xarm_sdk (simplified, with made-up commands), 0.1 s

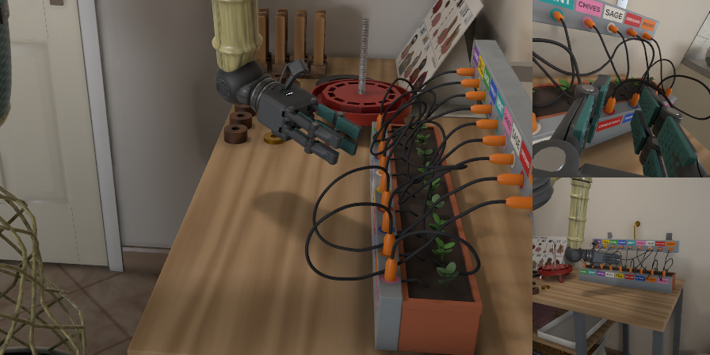R 739 -252 175, 62 -76 -21, -78 -63 1, 37. Base. Camera 495 -1294 642, 11 89 -45, 99 -12 0
arm.set_servo_cartesian([738.7, -252.3, 175.0, 178.5, -77.9, -49.5])
arm.set_gripper_position(279)
base.move(0.0, 0.0, 0.0)

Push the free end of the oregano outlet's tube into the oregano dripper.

arm.set_servo_cartesian([727.4, -245.6, 213.8, 178.5, -69.0, -50.0])
base.move(-0.1, 0.0, 0.0)
